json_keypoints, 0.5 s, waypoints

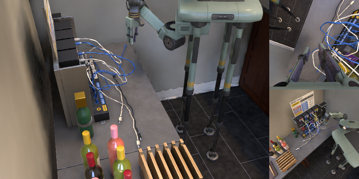R 484 137 1070, 6 10 -99, 69 72 11, 27. Base. Camera 289 1691 1924, 10 -78 -62, -99 -10 -3
{"arm": {"points": [476.5, 125.7, 1189.1, 468.1, 120.4, 1067.2, 500.3, 154.2, 1072.6]}, "base": [0.0, 0.0, 0.000]}

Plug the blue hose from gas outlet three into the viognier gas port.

{"arm": {"points": [423.3, 20.8, 1140.6, 403.6, 6.8, 1020.8, 446.9, 24.8, 1020.7]}, "base": [-0.1, 0.0, 0.000]}
